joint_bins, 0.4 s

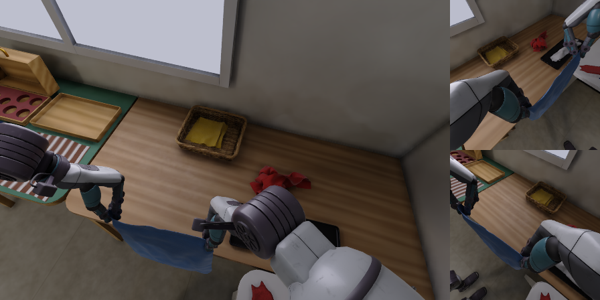R joints 127 59 -99 124 95 -66 42, 556 -134 215, -47 7 -88, 80 46 -39, 0, tips 20 49 154, 30 63 155, 6 61 154. L joints 93 63 -63 138 76 -78 70, 495 121 204, -38 -26 -89, -92 18 34, 0, tips 19 -49 154, 31 -64 155, 6 -59 154. Torso joints 410. Base. Camera 441 -191 777, 54 22 -81, 46 -89 7

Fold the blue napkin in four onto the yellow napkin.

121 119 123 114 109 147 124 0 128 128 128 128 128 128 128 128 128 122 126 124 115 105 139 115 0 128 128 128 128 128 128 128 128 128 130 128 128 128
